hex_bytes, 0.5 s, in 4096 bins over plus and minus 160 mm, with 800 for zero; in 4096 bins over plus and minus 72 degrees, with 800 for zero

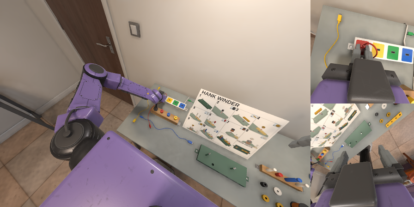R 455 329 34, 0 100 0, 48 0 -88, 94. L 65 664 525, 33 75 57, 87 0 -49, 15. Base. Camera 714, 0 82 57, 100 0 0

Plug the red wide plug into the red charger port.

800800800800800800000800800800800800800FFF800800800
